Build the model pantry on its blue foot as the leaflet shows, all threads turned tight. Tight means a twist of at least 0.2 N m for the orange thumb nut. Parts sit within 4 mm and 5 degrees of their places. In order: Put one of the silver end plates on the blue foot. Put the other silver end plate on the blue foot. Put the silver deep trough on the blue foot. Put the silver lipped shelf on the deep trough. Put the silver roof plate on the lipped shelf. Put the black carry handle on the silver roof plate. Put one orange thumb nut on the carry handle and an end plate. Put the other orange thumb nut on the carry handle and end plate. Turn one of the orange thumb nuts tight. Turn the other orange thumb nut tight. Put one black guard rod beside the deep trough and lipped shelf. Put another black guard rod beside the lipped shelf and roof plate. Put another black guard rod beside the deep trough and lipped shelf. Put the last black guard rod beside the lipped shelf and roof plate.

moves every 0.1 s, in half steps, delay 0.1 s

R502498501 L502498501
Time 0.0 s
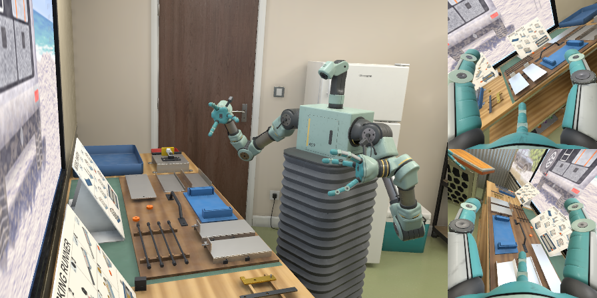C513 R498570692493507401400502507142t500418647i571541647m429541647e539623767 L593585559400507507506494600142t500582647i571459647m429459647e676642578

R502492501 L502492501
R502478501e498480500 L502478501e500482498
R502458500e498462500 L502460500e499462496
R502440500e496444501 L502442500e499446496
R504434499e496438501 L502434500e499438494
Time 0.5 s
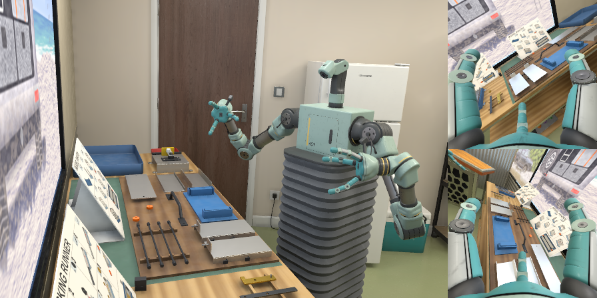C513 R498567692493507401400502507142t500418647i571541647m429541647e539621767 L593583559400507507506494600142t500582647i571459647m429459647e676640578

R504436501e498438500 L504436501e499440496
R504446501e501446498 L502446501e499446506
R502464501e505462497 L502464501e501462512
hold
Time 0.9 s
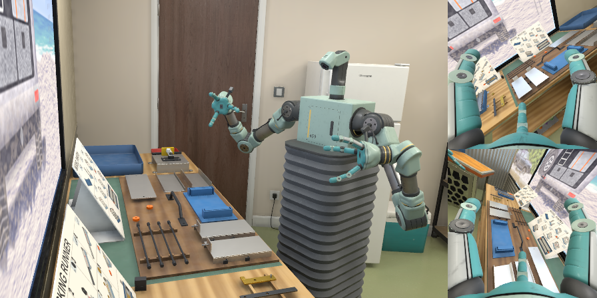C513 R498557692493507401400502507142t500418647i571541647m429541647e538611767 L593573559400507507506494600142t500582647i571459647m429459647e676630577

hold
hold
hold
hold
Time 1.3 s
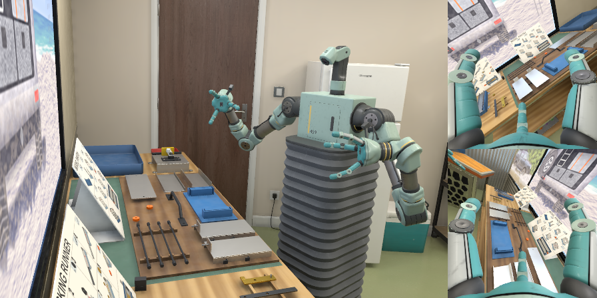C513 R498556692493507401400502507142t500418647i571541647m429541647e539609767 L593571559400507507506494600142t500582647i571459647m429459647e676628579

hold
B504503497
B512508490
B523515480
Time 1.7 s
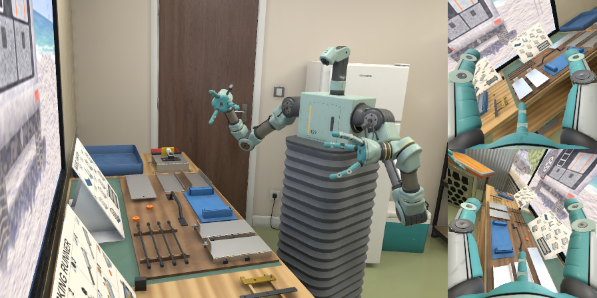C513 R498556693493507401400502508142t500418647i571541647m429541647e539609767 L592571559400507507507494600142t500582647i571459647m429459647e676628578

B534522472
B543528465
L497504488 B550532459
B555534455
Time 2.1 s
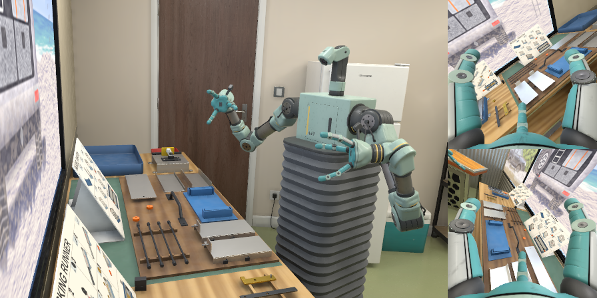C513 R495555688485507401401502515142t500418647i571541647m429541647e541609759 L579570548401507514514494599142t500582647i571459647m429459647e664628560

B557535453
B557535453
B555534455
B550531459
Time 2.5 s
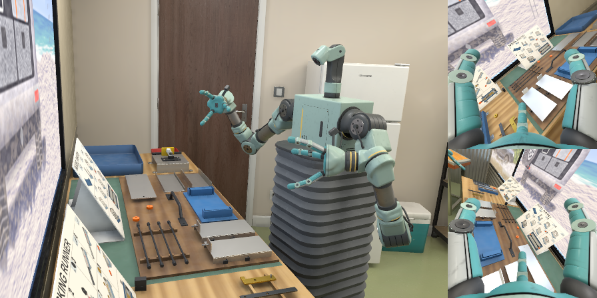C513 R487556679472507404404502528142t500418647i571541647m429541647e543609744 L552571530404507527527494596142t500582647i571459647m429459647e638628531

B543528464
B535523471
B526517479
B515509488
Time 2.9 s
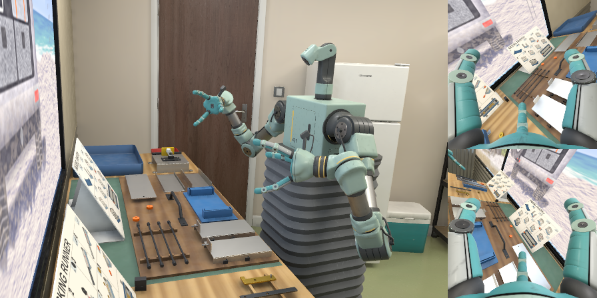C513 R481555673462507408408502538142t500418647i571541647m429541647e543609733 L529571518408507537537494593142t500582647i571459647m429459647e615628511

hold
hold
hold
hold
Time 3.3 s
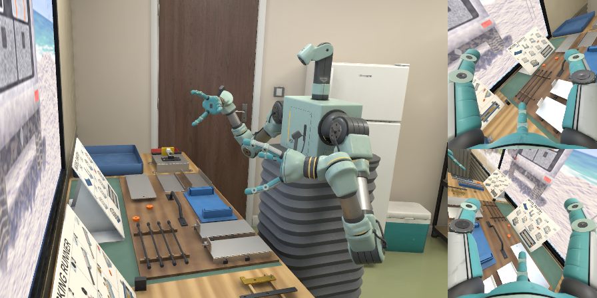C513 R480555673460507408408502540142t500418647i571541647m429541647e543609730 L525571517408507539539494592142t500582647i571459647m429459647e610628507

hold
hold
hold
hold
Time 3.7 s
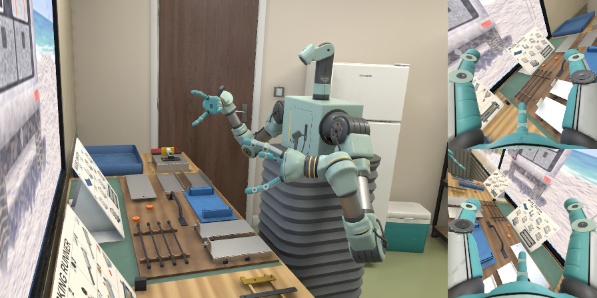C513 R479556673460507408408502540142t500418647i571541647m429541647e543609730 L524571517408507539539494592142t500582647i571459647m429459647e610628507

hold
hold
hold
hold
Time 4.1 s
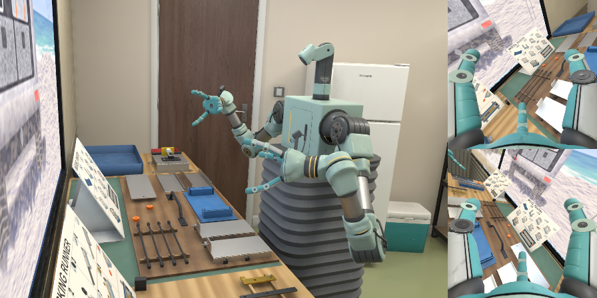C513 R480555673460507408408502540142t500418647i571541647m429541647e543609730 L525571517408507539539494592142t500582647i571459647m429459647e610628507

hold
hold
L503494503502502500500
L502492508506504501500
L501488512508506500500e496494493
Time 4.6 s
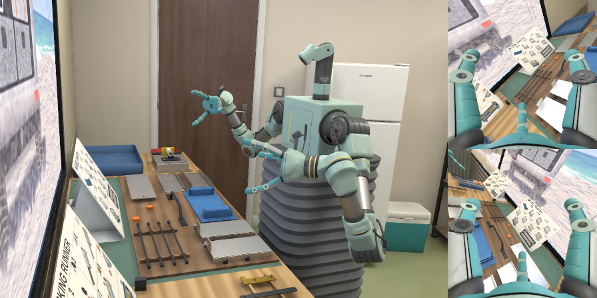C513 R479555673460507408408502540142t500418647i571541647m429541647e543609730 L524571517408507539539494592142t500582647i571459647m429459647e610628507

L498484517512508499500e498492490
L497480523516512498500e498488484
L498476527520514497500e494488485
L498474533526518496500e494488483
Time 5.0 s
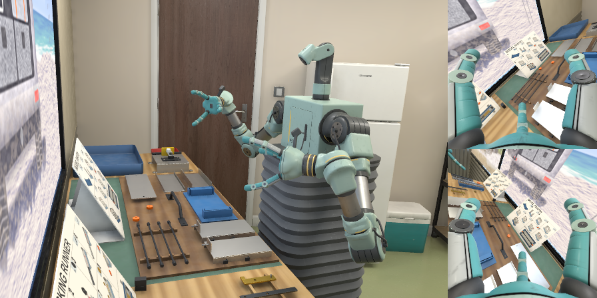C513 R479555673460507408408502540142t500418647i571541647m429541647e543609730 L524569519410505543543488590142t500582647i571459647m429459647e609627505

L499468537530520495500e491486480
L500466541533522492500e492482477
L501464545537524491500e490480476
L501460547540526488500e490478474
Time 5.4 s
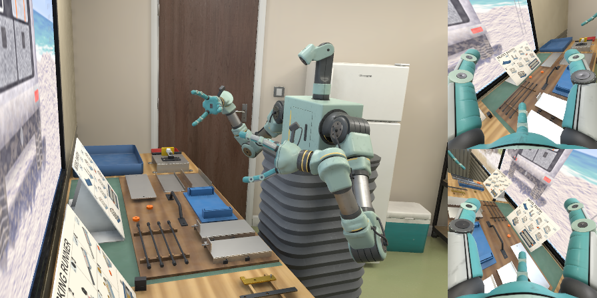C513 R479556673460507408408502540142t500418647i571541647m429541647e543609730 L523564525415500553551474582142t500582647i571459647m429459647e608624502

L503458549545530483500e489476472
L506456550548532478500e489472470
L508454550553534473500e490470467
L508452550556536468500e490468467
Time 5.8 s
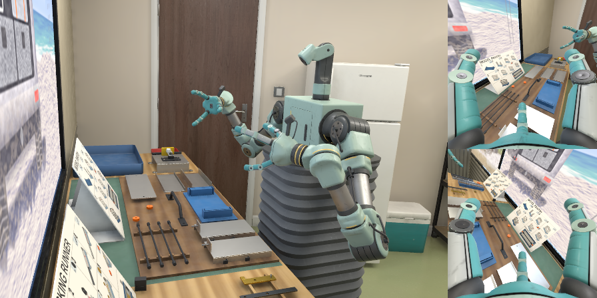C513 R479555673460507408408502540142t500418647i571541647m429541647e543609730 L523559532423494563558455567142t500582647i571459647m429459647e607620498

L509452547559538463500e490466465
L508452543562540458500e490462465
L507452537566540451500e492462467
L504452532569540443500e494458465
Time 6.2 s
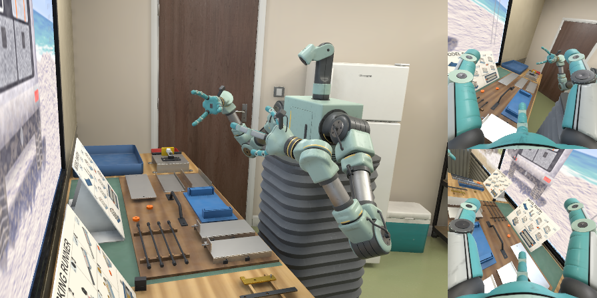C513 R479556673460507408408502540142t500418647i571541647m429541647e543609730 L525551542436484576557424532142t500582647i571459647m429459647e605615492

L500452527571540436500e494456465
L495454522574540429500e494452465
L489456513576540424500e496452466
L481456507579540417500e496448466
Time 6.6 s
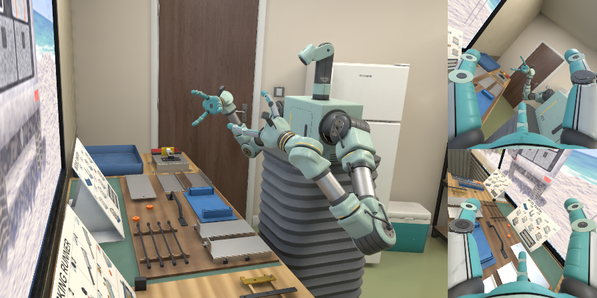C513 R479556673460507408408502540142t500418647i571541647m429541647e543609730 L525543547447474581530405489142t500582647i571459647m429459647e605608487

L473458498582540415500e496446468
L468460493584538412500e496446468
L462464487584534414500e493448473
L457468484581528417500e494452475
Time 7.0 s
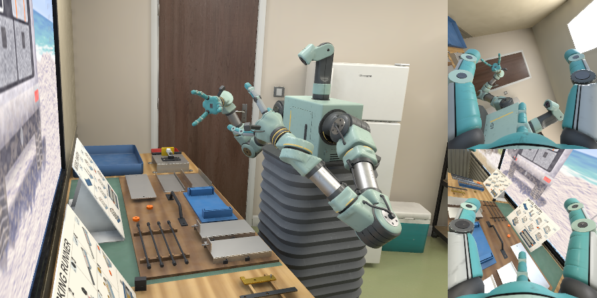C513 R479555673460507408408502540142t500418647i571541647m429541647e543609730 L521536547450462578480418447142t500582647i571459647m429459647e604599481

L453474483576522422500e491454478
L448482482573518427500e489456480
L444494482567514428500
L440508481565512427500
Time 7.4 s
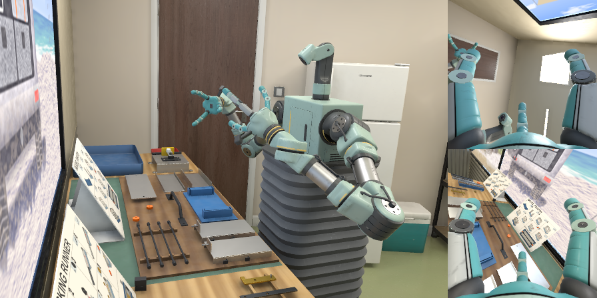C513 R479555673460507408408502540142t500418647i571541647m429541647e543609730 L513531544442454567443464426142t500582647i571459647m429459647e603591477

L431522479565508421500
L422538475570506413500
L410556468576504404500
L404574459582502396500
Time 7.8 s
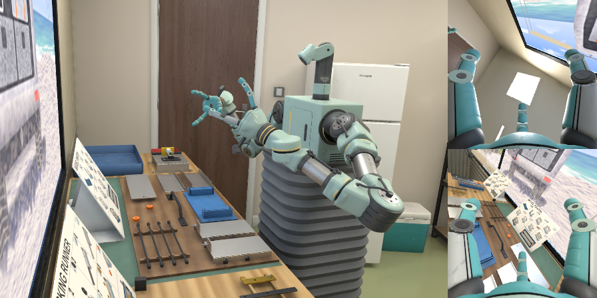C513 R479555673460507408408502540142t500418647i571541647m429541647e543609730 L502534541426460555435519427142t500582647i571459647m429459647e600585475

L406588452587496393500
L415598446587488393500e465446490
L431606443586480395500e469446491
L446610439585474399500e477440489
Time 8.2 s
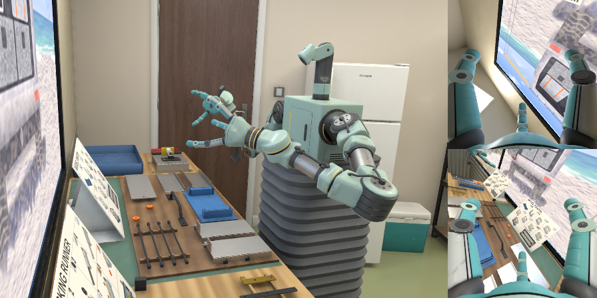C513 R479556673460507408408502540142t500418647i571541647m429541647e543609730 L485548533410485541465580451142t500582647i571459647m429459647e595577473

L464612437582466404500e481438490
L480612433579458407500e484440492
L498610431573450411500e486440493
L512606429568444416500e488444495
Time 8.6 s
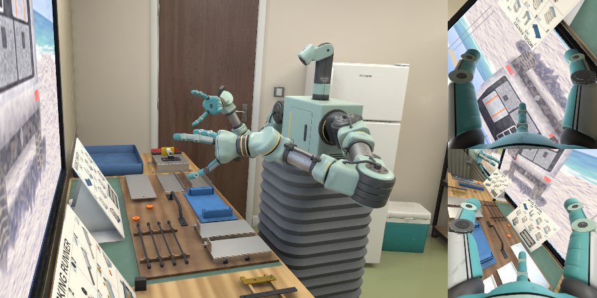C513 R479556673460507408408502540142t500418647i571541647m429541647e543609730 L478564525406516529513598487142t500582647i571459647m429459647e592568471

L528598428565440419500e491444496
L541590429560436424500e491450498
Re498500499 L553582428555434429500e498450499
Re498500499 L562574432550430433500e500452498
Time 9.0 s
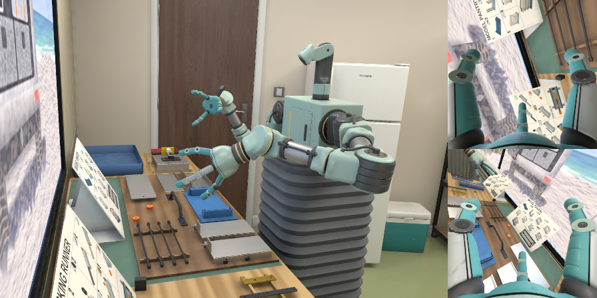C513 R479555673460507408408502540142t500418647i571541647m429541647e543609730 L480585511417555513555574538142t500582647i571459647m429459647e591559470

Re498500499 L571562434545430438500e500454500
L576552439539430441500e500454502
L579542442535430447500e502456501
L580534446529430450500e504462501
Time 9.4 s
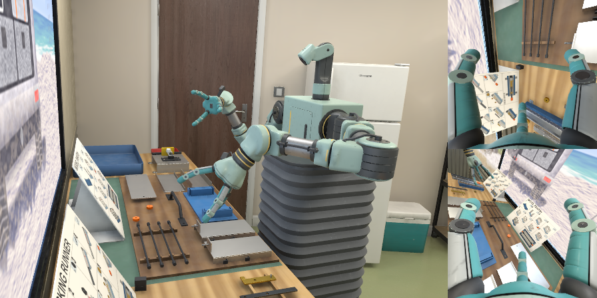C513 R479555673460507408408502540142t500418647i571541647m429541647e543609730 L491597500438579503553539575142t500582647i571459647m429459647e592552470

L581526452526432453500e506466501
L580520456523436458500e507466502
L577514461519440460500e505466503
L574508466518442463500e507468502
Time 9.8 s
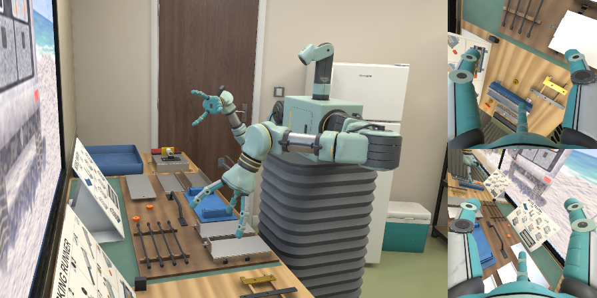C513 R479555673460507408408502540142t500418647i571541647m429541647e542609730 L504602492461592497528515595142t500582647i571459647m429459647e594546470

L571502471514446466500
L566500474511450471500
L560498477510456473500
L555496481509460475500e506484501
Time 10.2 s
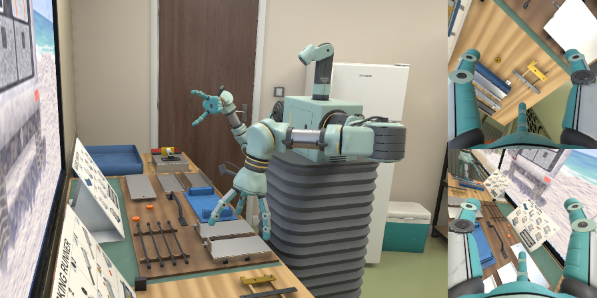C513 R479555673460507408408502540142t500418647i571541647m429541647e542609730 L516604487480598497499503600142t500582647i571459647m429459647e596542470

L548494484507466480500e505478503
L542494488506470482500e505478503
L537494491505474485500e500488502
L531494493503478487500e500490502
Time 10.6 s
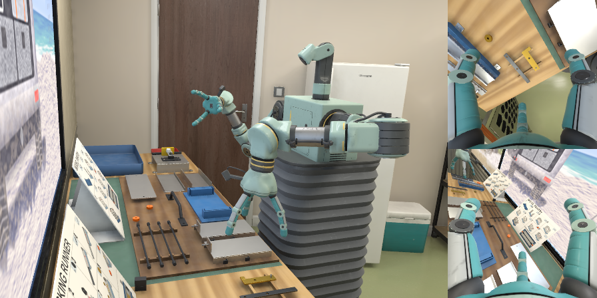C513 R479555673460507408408502540142t500418647i571541647m429541647e542609730 L524604484493600499479500598142t500582647i571459647m429459647e598539470

L523494494502482489500
L518496496502488493500
L512496497
hold
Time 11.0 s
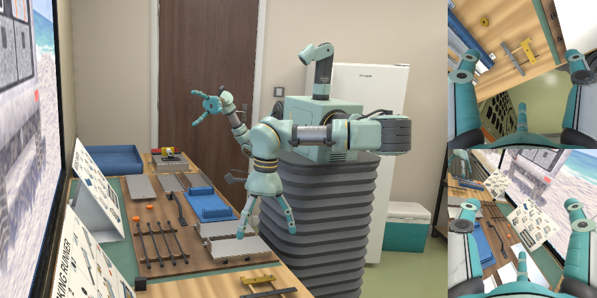C513 R479556673460507408408502540142t500418647i571541647m429541647e542609730 L528603483499600500468500595142t500582647i571459647m429459647e598538471

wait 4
L502496501
hold
L504496501
L504496501
hold
